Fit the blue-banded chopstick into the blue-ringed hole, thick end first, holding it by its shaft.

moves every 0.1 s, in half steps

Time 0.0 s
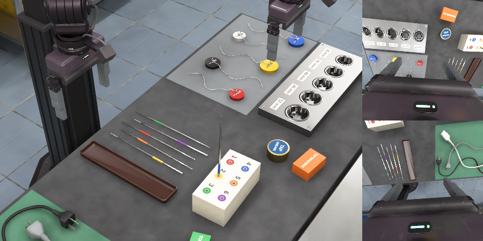C542 R448691477500600500441500420110e380597493 L555705540500600500440500420110e500674604

R498498504 L498498504
hold
R497498496499500497500
R497500488501500494500
R494502479503500490500e486508502
R493504472503500486500e478512505
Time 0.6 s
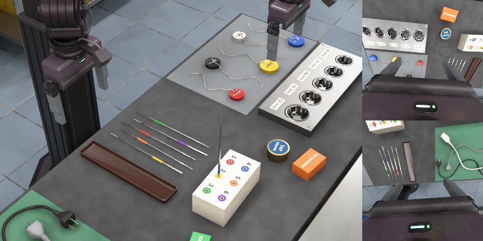C542 R448692474504600501441504420110e376599493 L555705540500600500441500420110e500674604

R492508465502500483500e469522505
R492512461502498479500e466532506
R495518460501496476500e463540507
R498526463501496474500e463552507
R505534467501494471500e472558507
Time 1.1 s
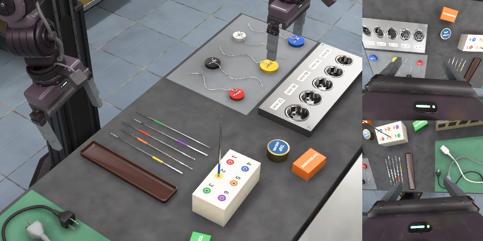C542 R447696464523597503444516419110e365610495 L555705539500600500441500420110e500673604

R514542471497490470500
R526550479497486470500
R540554491495482469500e496584503 Le505492498
R552560503492480470500e507584503
R570556512490478471500e522586500
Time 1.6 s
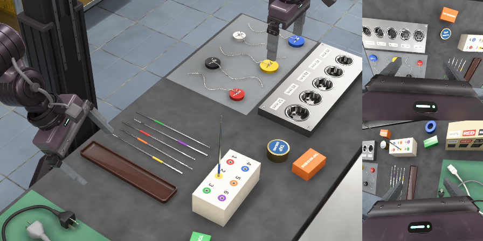C542 R457711457552585507465528411110e363631496 L555704539500600500441500420110e500673604

R583556522489476472500e538584496 L500500504
R598546527486474473500e549576495
R601538534483472476500e556566494
R603530539482472478500e561556494
R600520542481474480500e566546492
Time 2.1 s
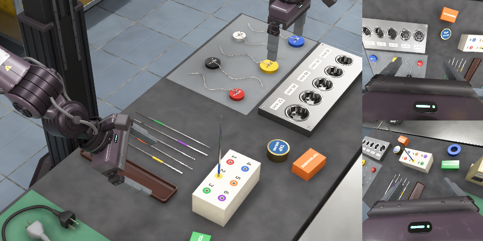C542 R483725464569572512496520402110e375650495 L556705540500600500441500420110e500674604

R592512540481474484500e563534495
R582506538482476487500e560526496
R568502533484480488500e553520497
R554500526485486490500e541512498
R539498521490490493500e532508498
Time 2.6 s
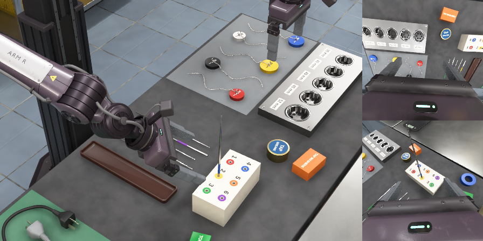C542 R505727473574565516519503402110e389656494 L556705539500600500441500420110e500674604

R521496512495494497500
R508496506496498498500
hold
R498498504500500500500
hold
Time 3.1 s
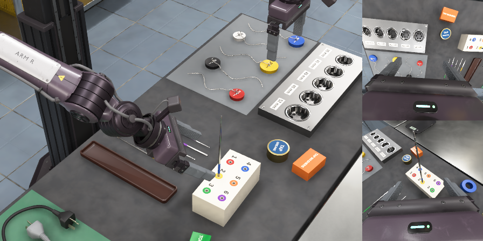C542 R508727474575564517522500402110e391656493 L555705539500600500441500420110e500674604

R500498504500500500478
R505502507
R513508511500500500460
R524518514500500500460
R535526515500500500460
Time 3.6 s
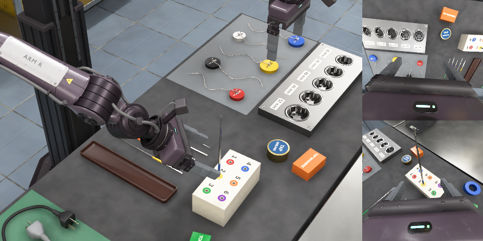C542 R511730475575564517522500402094e394658494 L555705540500600500441500420110e500674604

R537526516500500500460
R531524513500500500460
R521518508498500499460
R511508505498500499465
R505502504
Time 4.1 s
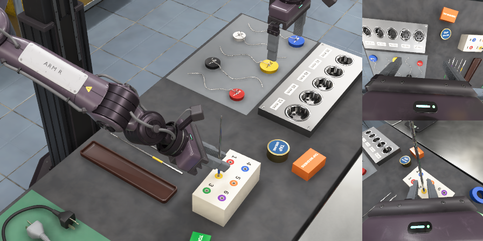C542 R519736477575564517522500402022e403662496 L556705539500600500441500420110e500674604

hold
hold
R498496504500500500484
hold
hold
hold
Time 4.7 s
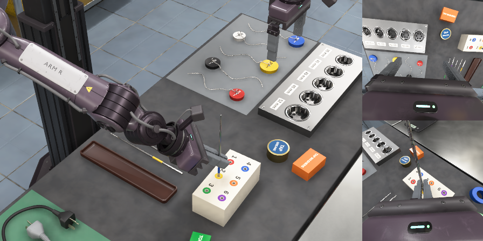C542 R519736477575564517522500402004e403662496 L555705539500600500441500420110e500674604

hold
hold
R498486504
R498474504
R498462504
R500456504
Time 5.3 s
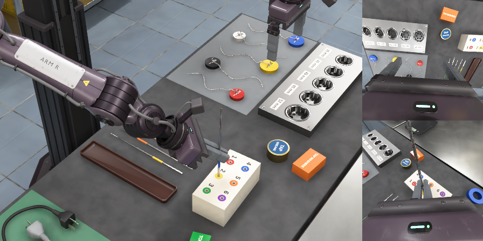C542 R519730477575564516522500402004e401661495 L555705539500600500441500420110e499674604

R500454504
R498452504
R498442504
R505436507
R540458517
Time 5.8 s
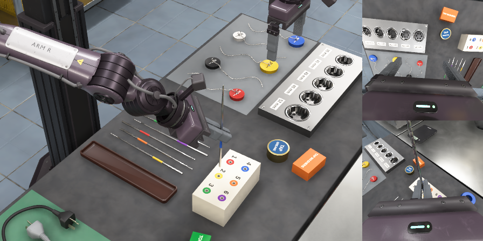C542 R521716478575564517522500402004e398656493 L555705540500600500441500420110e500674604

R575490530
R570516530
R544528519
R516524508
R498514504
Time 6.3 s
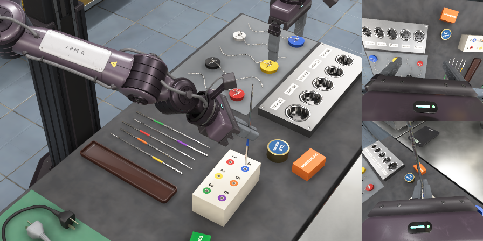C542 R534721482575564517522500402004e412660495 L556705539500600500441500420110e500674604

R494506504
hold
hold
hold
hold
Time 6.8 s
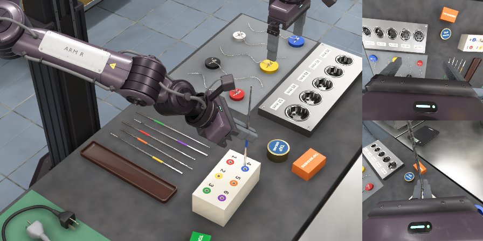C542 R534721483575564517522500402004e412660495 L556705539500600500441500420110e499674604

hold
R497496505
hold
R499496506
hold
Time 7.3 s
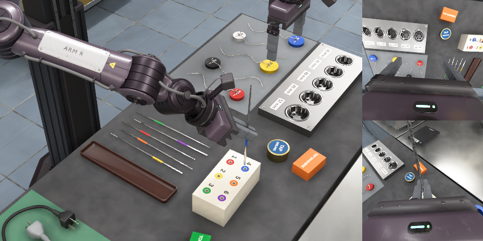C542 R534721483575564517522500402004e411660495 L555705539500600500441500420110e499674604

hold
hold
R499500502
R500502500
R500504500
R500504500
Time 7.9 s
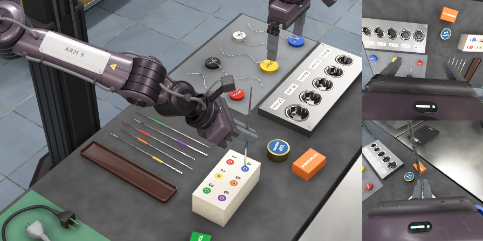C542 R534722482575564517522500402004e412660495 L555705539500600500441500420110e499674604

R500506500
R499506502
R498508504
R498508504
R498508504
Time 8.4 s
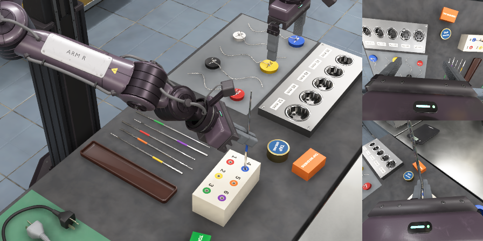C542 R534725482575564517522500402004e413661496 L555705539500600500441500420110e499674604

R498508504
R498510504
R499508502
R499508502
R500506504
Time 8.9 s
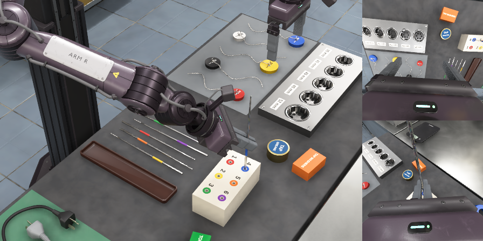C542 R534728482575564517522500402004e414662497 L555705539500600500441500420110e499674604

R500508504
R498508504
R498508504
R498508504
R499508502
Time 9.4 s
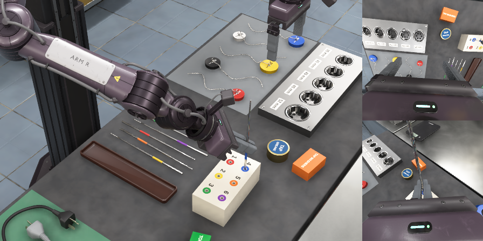C542 R534731482575564517522500402004e414663497 L555705539500600500441500420110e499674604

R499508502
R498508504
R498508504
R498508504
R498508504
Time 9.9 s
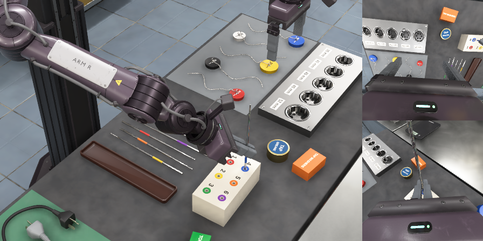C542 R534734482575564517522500402004e415664498 L555705539500600500441500420110e499674604

R498508504
R498508504
R498508504
R498508504
hold
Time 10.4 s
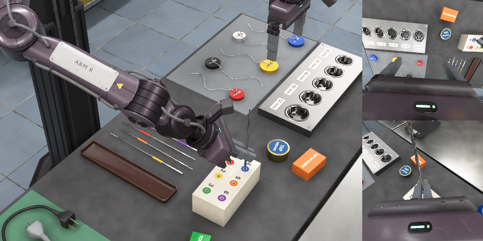C542 R534736482575564517522500402004e416665499 L555705540500600500441500420110e499674604

hold
R498502504500502500526
hold
hold
hold
hold
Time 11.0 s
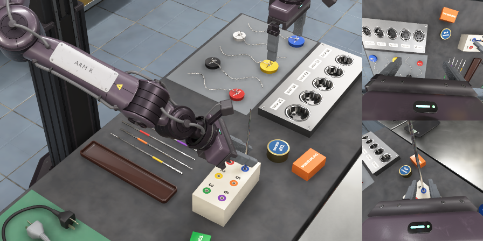C542 R534737482575564516521500402030e416665499 L555705539500600500441500420110e500674604

hold
R496492503
R490488502e499490493
R479480498
R461466492
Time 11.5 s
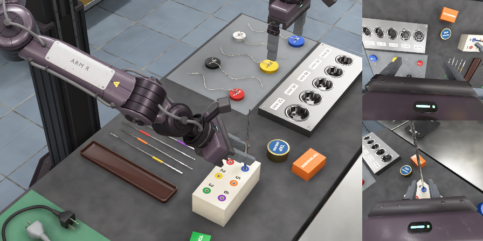C542 R533735482575564517521500402030e413663498 L555705540500600500441500420110e499674604

R447454490
R437442487
R435442488
R440448491
R453458493500498500500
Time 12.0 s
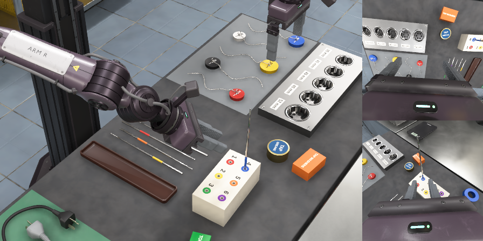C542 R515721478575564516521500402030e394656493 L555705539500600500441500420110e499674604

R469470496
R483482498
hold
hold
R498498504
hold
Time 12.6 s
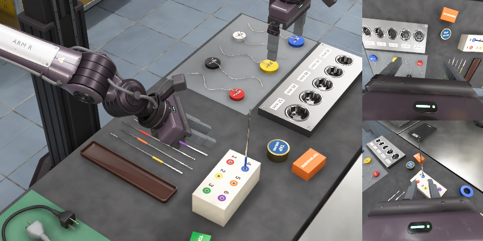C542 R511717477575564517522500402030e390653492 L556705539500600500441500420110e500674604

hold
hold
hold
hold
hold
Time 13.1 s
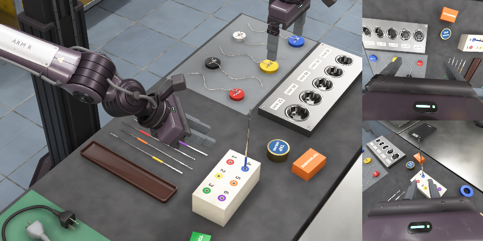C542 R511717477575564517522500402030e390653492 L555705539500600500441500420110e500674604

hold
hold
hold
hold
hold
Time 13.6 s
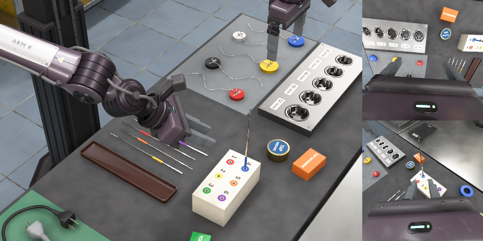C542 R511717477575564517522500402030e390653492 L555705539500600500441500420110e500674604

done
